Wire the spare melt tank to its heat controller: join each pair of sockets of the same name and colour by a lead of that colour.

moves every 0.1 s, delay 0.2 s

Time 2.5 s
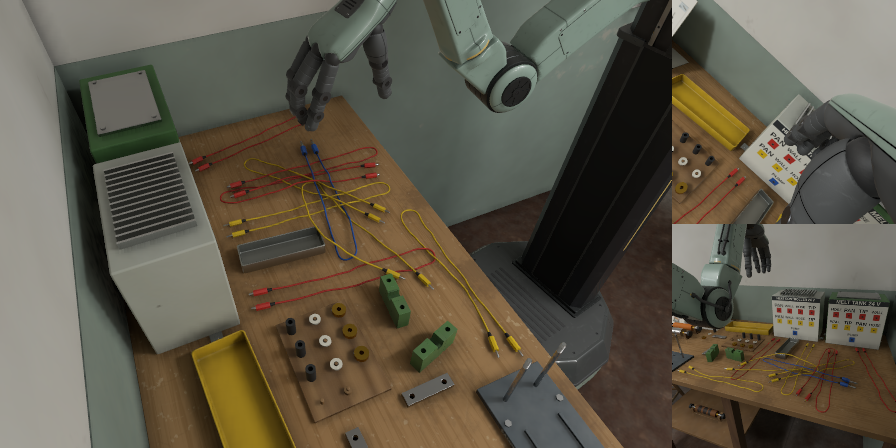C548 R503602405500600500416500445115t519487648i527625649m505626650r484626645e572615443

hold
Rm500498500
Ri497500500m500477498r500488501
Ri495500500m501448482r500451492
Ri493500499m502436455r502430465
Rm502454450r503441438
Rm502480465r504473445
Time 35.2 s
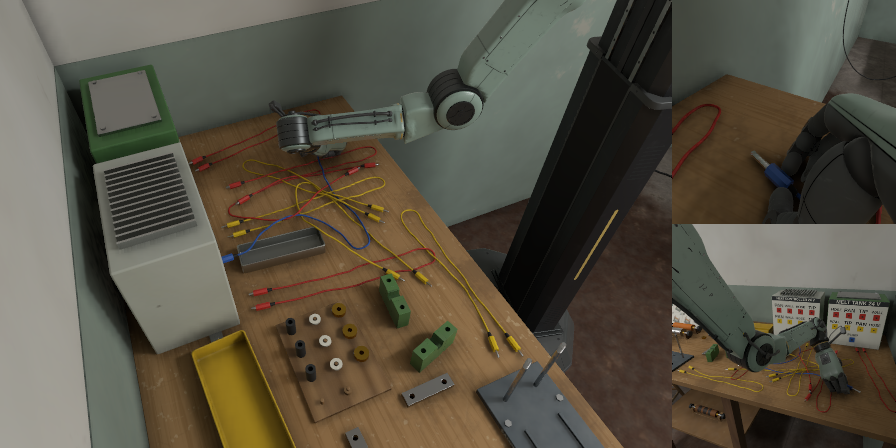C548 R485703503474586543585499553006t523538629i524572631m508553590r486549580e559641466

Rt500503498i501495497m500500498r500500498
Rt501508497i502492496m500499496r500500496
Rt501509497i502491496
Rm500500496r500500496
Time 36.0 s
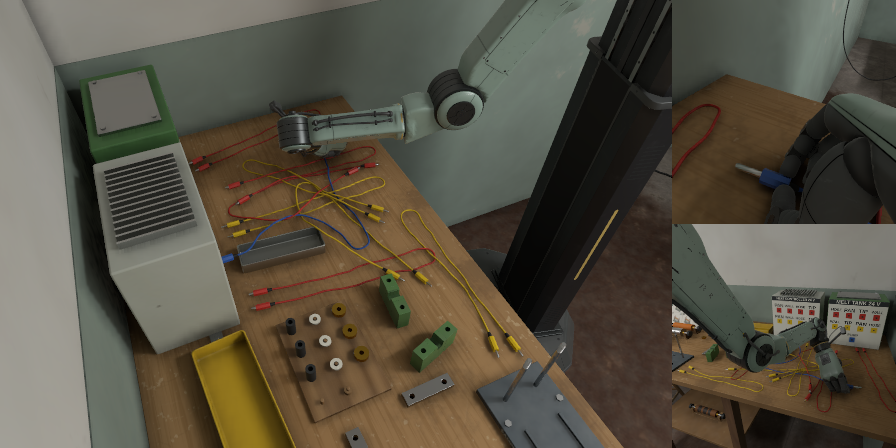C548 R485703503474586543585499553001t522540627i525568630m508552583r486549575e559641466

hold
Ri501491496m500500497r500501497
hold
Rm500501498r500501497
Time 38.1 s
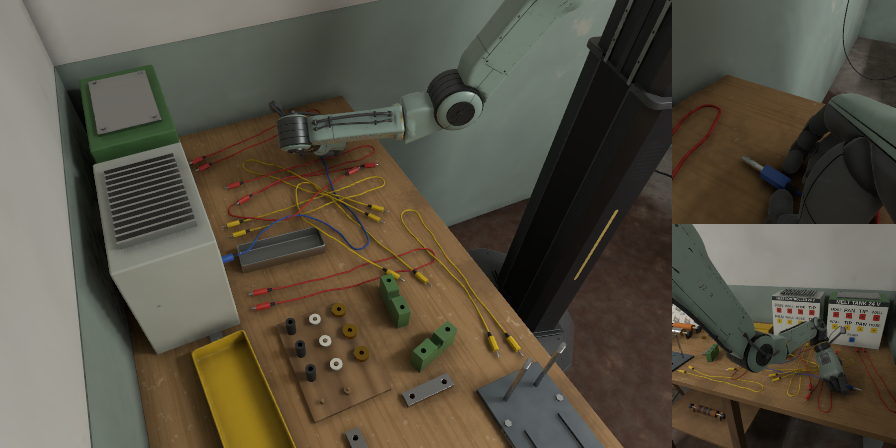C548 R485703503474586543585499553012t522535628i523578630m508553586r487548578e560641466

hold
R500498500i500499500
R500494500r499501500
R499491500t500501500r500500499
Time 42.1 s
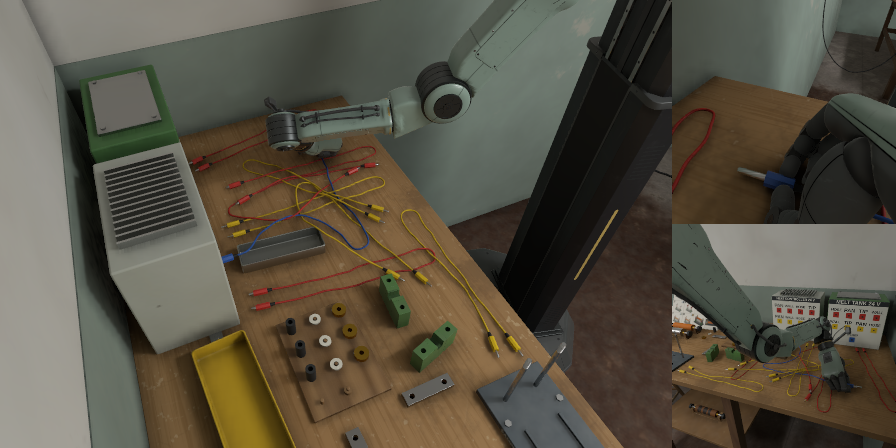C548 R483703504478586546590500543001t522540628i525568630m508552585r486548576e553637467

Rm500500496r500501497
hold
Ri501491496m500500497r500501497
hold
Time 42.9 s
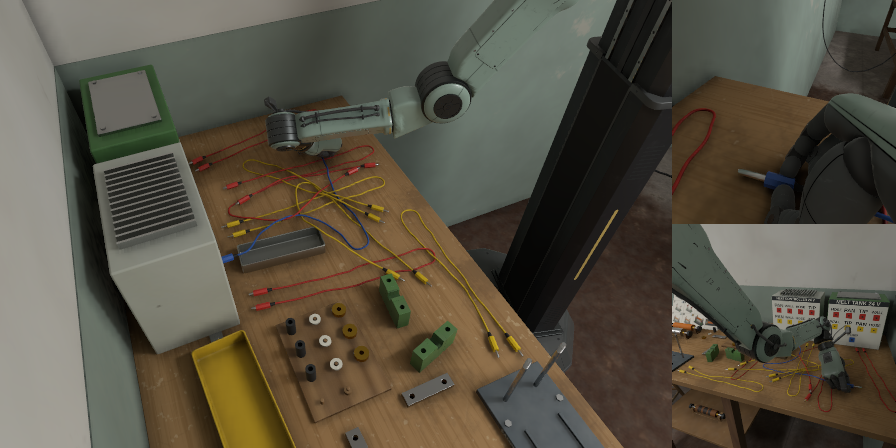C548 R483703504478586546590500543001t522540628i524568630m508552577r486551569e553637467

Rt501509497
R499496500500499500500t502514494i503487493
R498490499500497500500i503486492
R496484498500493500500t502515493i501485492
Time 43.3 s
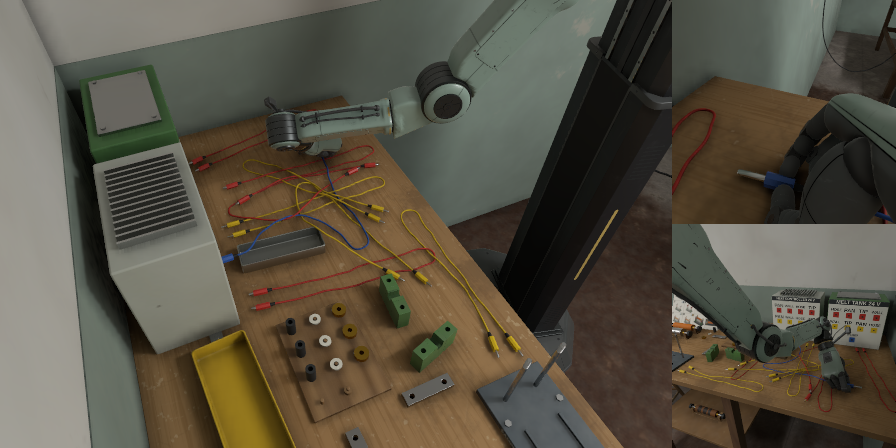C548 R483703504477586546590500543001t522541628i526568631m508554576r486552567e553638467

R494479498500488500500i497486492
R491478497500484500500t504513494i493492496
R489480496500483499500t505515493i493491495
R486484494501483500500i495490494
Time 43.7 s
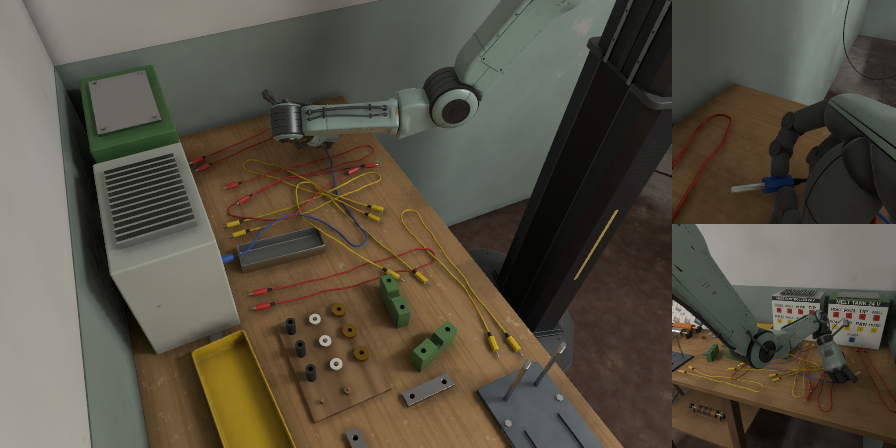C548 R480695503471586542583501555000t519541629i534564629m508554576r486552567e557640466

R483489493501483500500t504512494
R480494492500483500500t503511494i502488492
R478499491500483500500
R477501491500483500500t502512494i502487492
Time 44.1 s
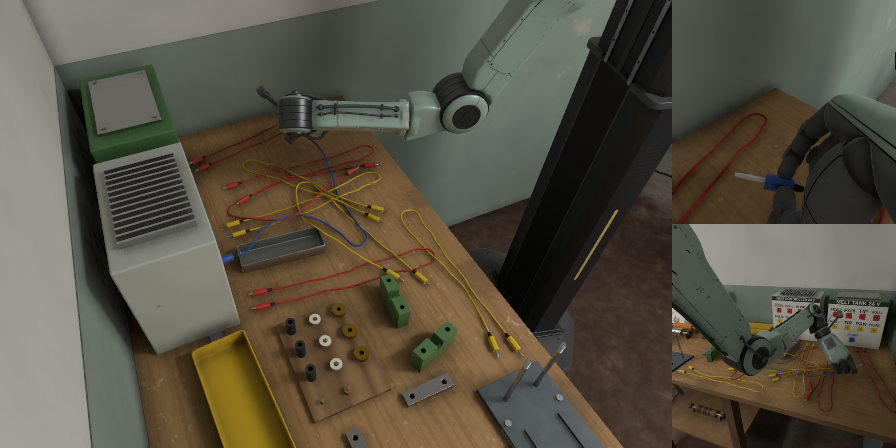C548 R473689500462586533566500575000t520541629i526567631m508554576r486552567e562643465

R476502491500483500500t502514494i503486491
R475502490500483501500t501515493i503485490
R475502490500483501500
R476503491500483500500
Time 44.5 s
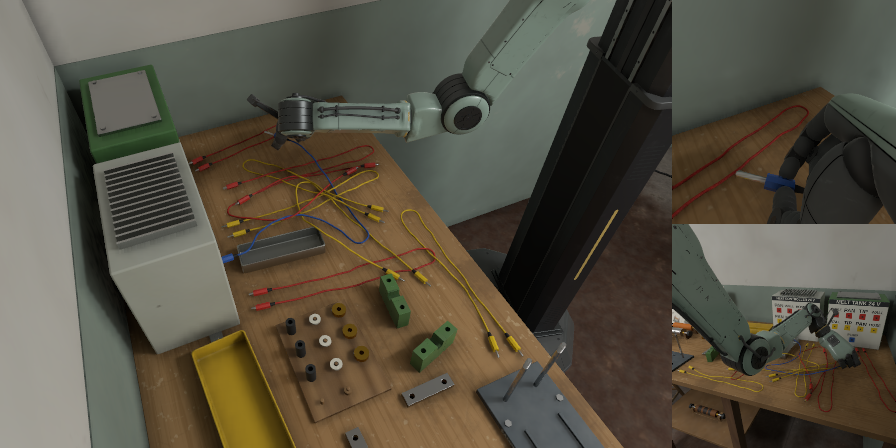C548 R462690495455587522544499590001t520540629i525566631m508554576r486552567e563643465

R476503491499483500500i501486491
R475502491499483500500
R475502492500483500500
R474502491500483501500
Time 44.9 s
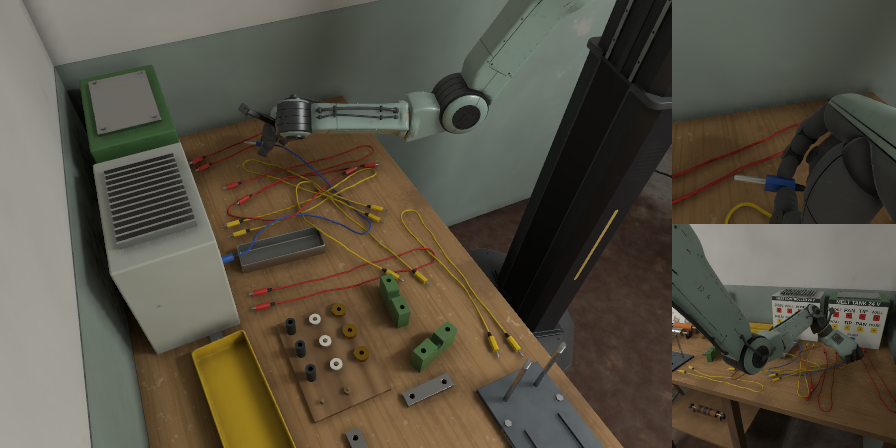C548 R451691490452587510519500598001t519540629i527566631m508554576r486552567e562642465

R473503490499483501500
R469503488499483500500t501514493
R465504486500483500500
R464504486500485500500
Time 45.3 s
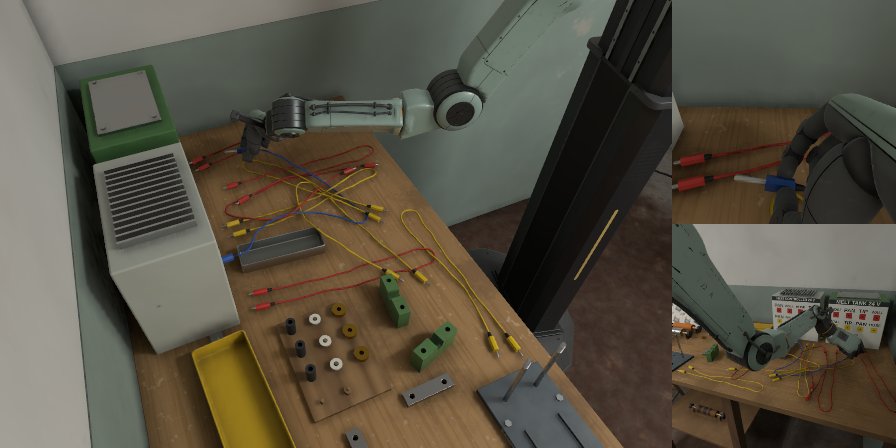C548 R439692485451587497493500600001t519540629i527566631m508554576r486552567e559641465

R466504487499487500500
R473502490499490501500
R483502493500494501500
R492501497500497500500
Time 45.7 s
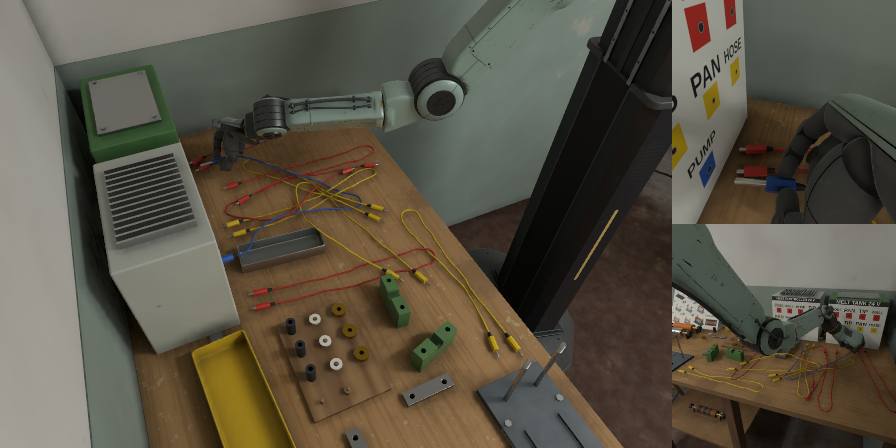C548 R424694478453587486472500596000t517540629i527566631m508554576r486552567e549635466

R497500499t502511495i501488492
Rt503507497i500492495m500501499
Rt503506498i498494497
Rt504506498i497495498
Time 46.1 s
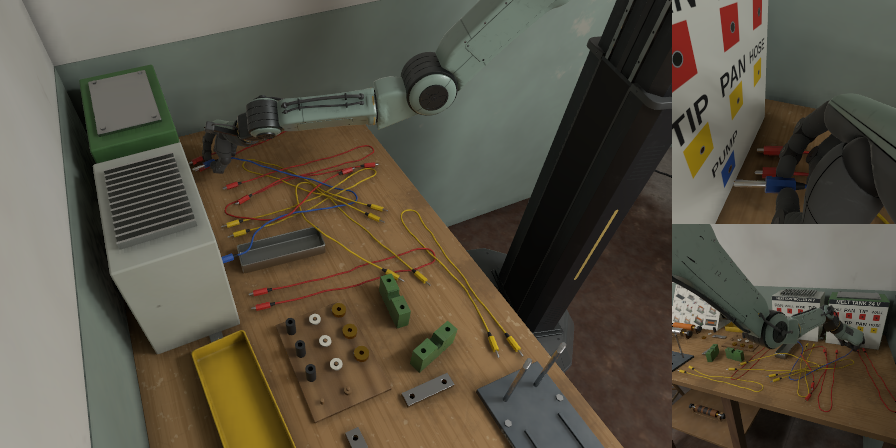C548 R420695477454587484468500595000t517541628i529565630m508554576r486552567e545631466

Ri500493496
Rt502507497m500500501
R500500500500501500500
R499500501500503500500
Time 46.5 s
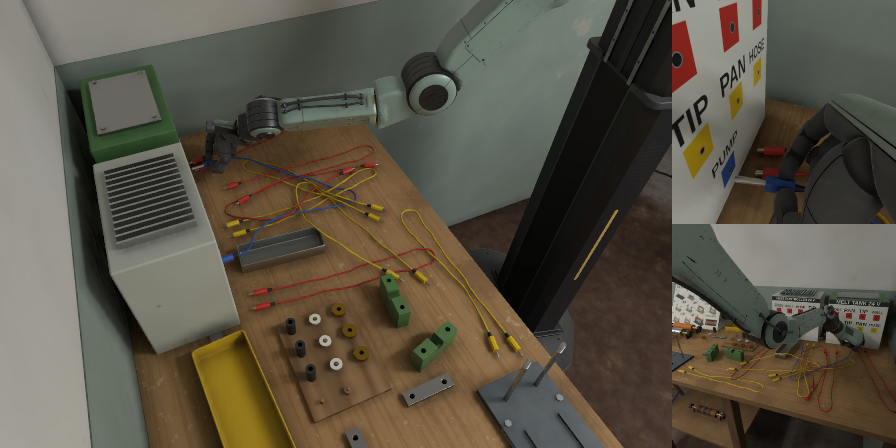C548 R420695477454587484468500595002t519540629i526566631m508555575r486552567e545631466

R498501501500505499500
R497502501500506498500
R497502502501506498500
R497501502501506498500
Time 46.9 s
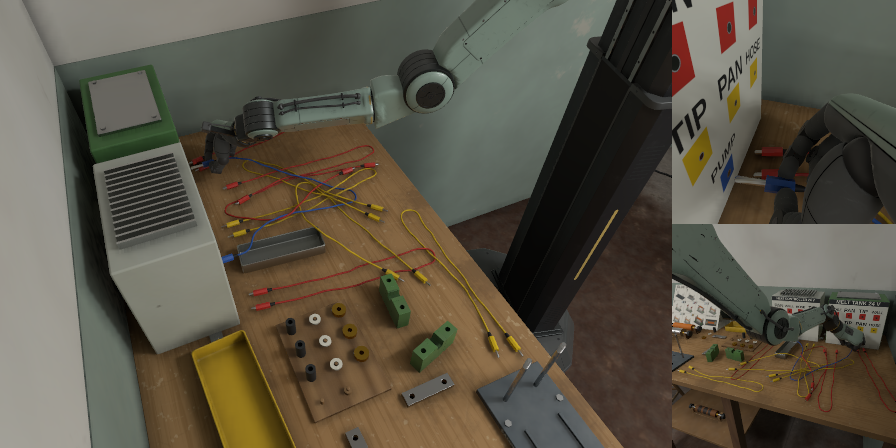C548 R420695478454588487473500596002t518540629i526566631m508555576r486552567e543630465

R498501501500505499500
R496500500
R495500498
R495499497
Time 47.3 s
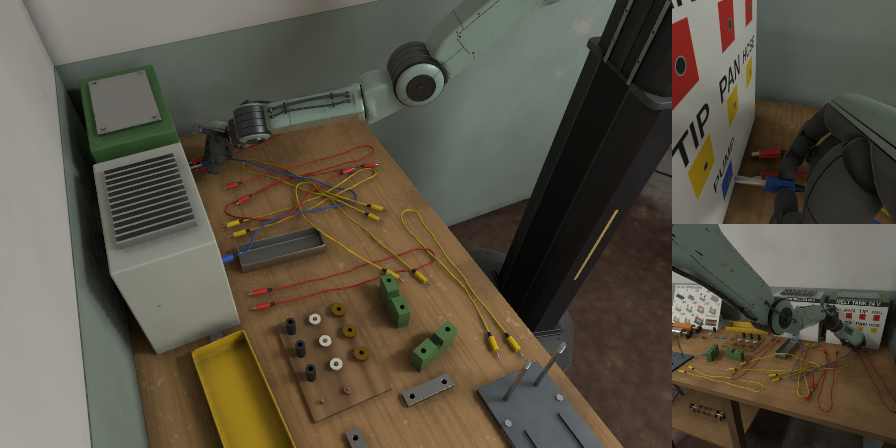C548 R419696478455589491481500598002t518540629i526566631m508555576r486552567e537625463

R495499497
R494499497
R496500498i500494496
R498499499
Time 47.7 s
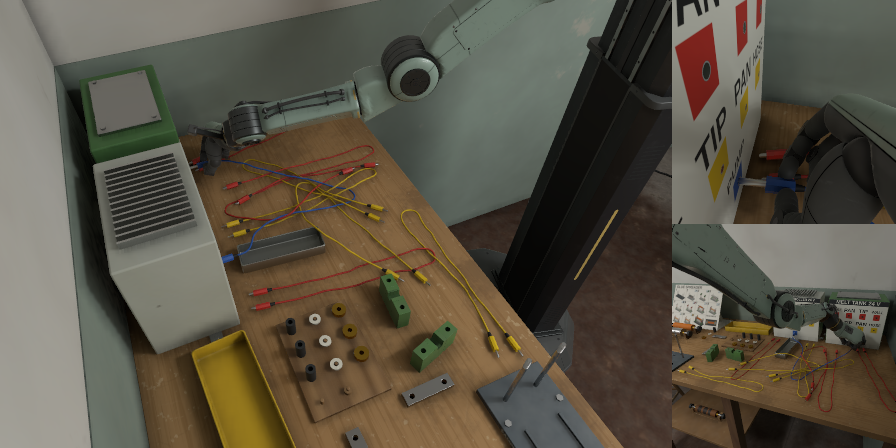C548 R416695477454589491481500598002t518540629i526566631m508555576r486552567e534621462

hold
Rt503506498
hold
R500500501500499500500i501495497
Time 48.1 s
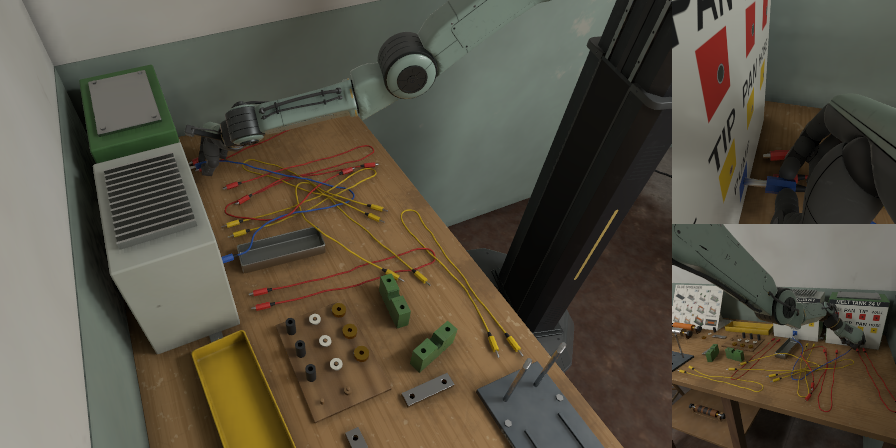C548 R415695477455589491480500598002t518540629i525567631m508555576r486552567e532619462

R499500500500496501500t503505498
R500500500499494502500i501496498r500500501
R500499500499492503500t503504499m500499501
R500500500500492503500i501497498m500499502r500499502
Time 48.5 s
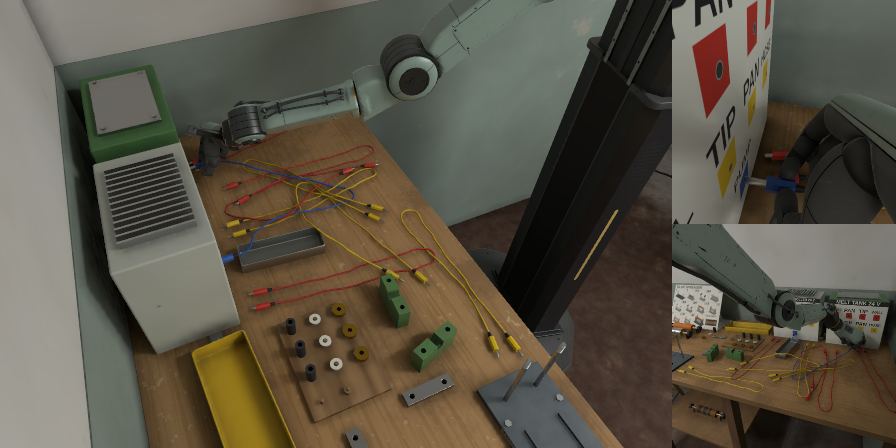C548 R415695476454588489477500597002t518539629i525567631m508555576r486552567e533621463

R500500500500494502500m500499503r500499502
R500499500499496501500r500499502
hold
Rm500500501
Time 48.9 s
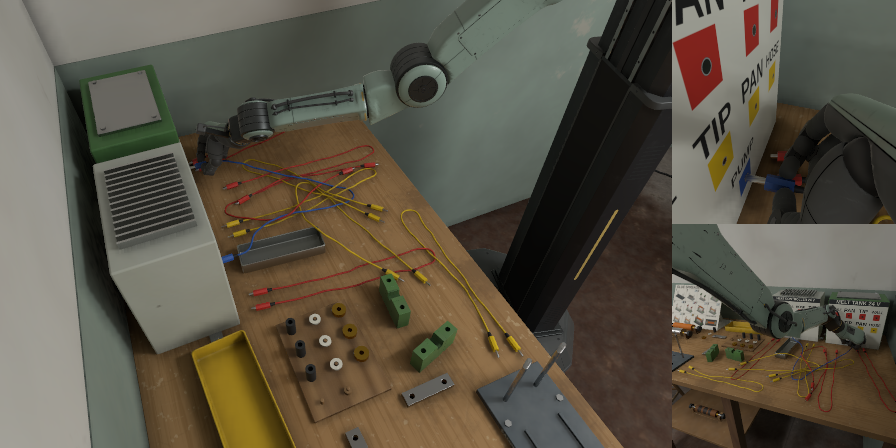C548 R415695476453587483467500594002t520539629i525567631m508553578r486551570e539626465

hold
R500500499
Rt501508497i501492496m500500501r500500501
Rt501513494i502488493
Rt502517492i503484490m500500499r500500499
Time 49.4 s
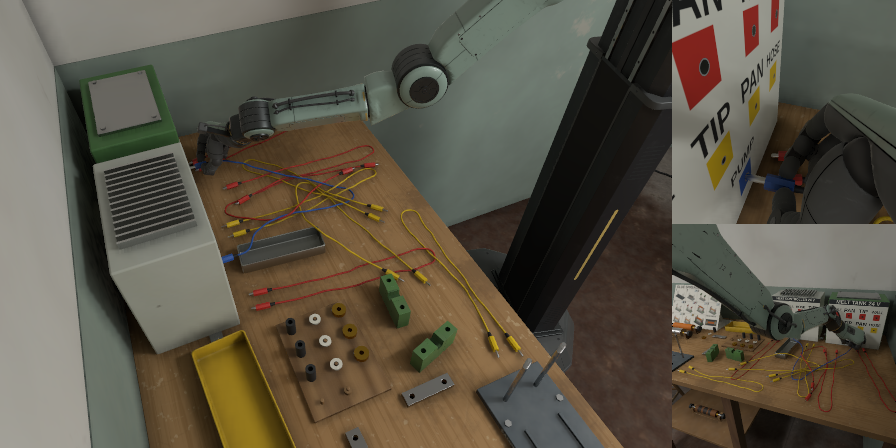C548 R415695476453586483466500594002t520539629i525567631m508553580r486550570e540627465

Ri503483489m500500497r500501498
R499499498t502518490i504481487r500501497
R497499497t502521489i504479485m500501497
R494499497t503522487i505477483
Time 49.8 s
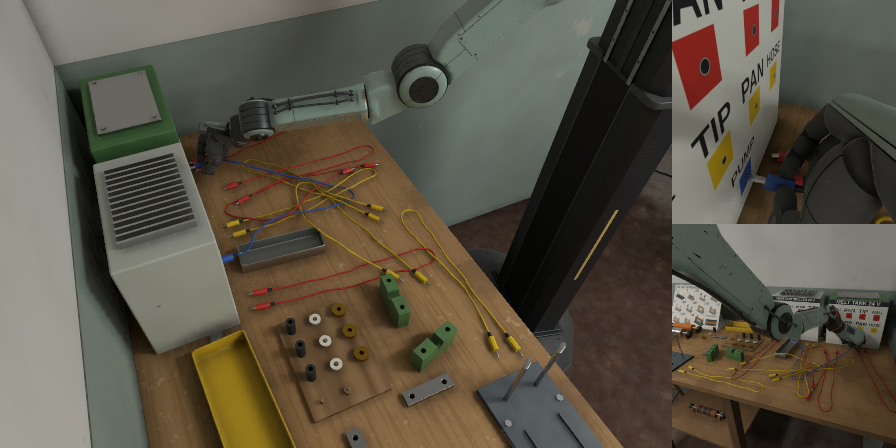C548 R415695476453586483466500594000t520541629i525567631m508553578r486551569e539627465

R493499496t503523487i505475482
R493499496
R493499496i505475481
R493499495
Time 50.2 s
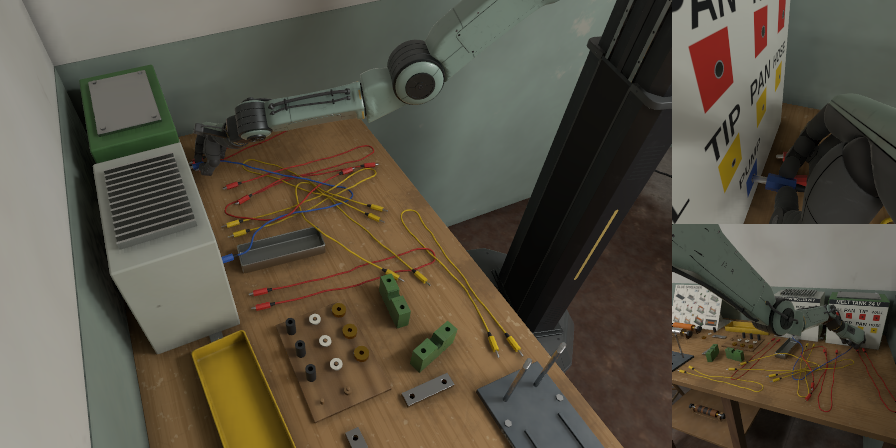C548 R413695475453587483466500594000t518541628i525567631m508554576r486551568e536624465

R491499495
R489499494t503523488r500500499
R489499494
R488499493t510524487i505477484
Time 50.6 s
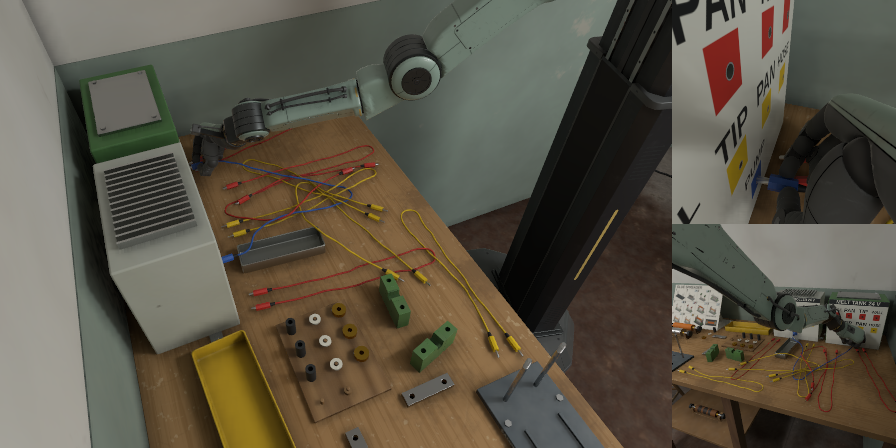C548 R412695475453587483467500594000t515542627i525567631m508554576r486551568e534621464

R487499493
R487499493
hold
hold
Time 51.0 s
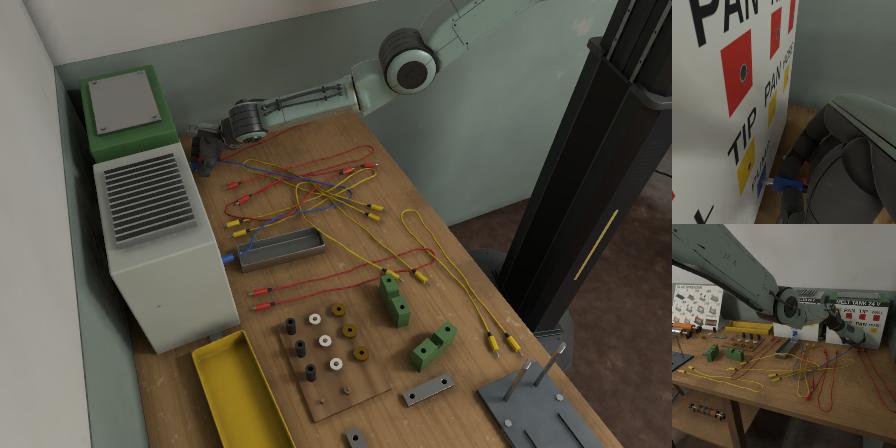C548 R412695474453587483467500594000t514542626i525567631m508554576r486551567e531618464

hold
hold
hold
R497500498
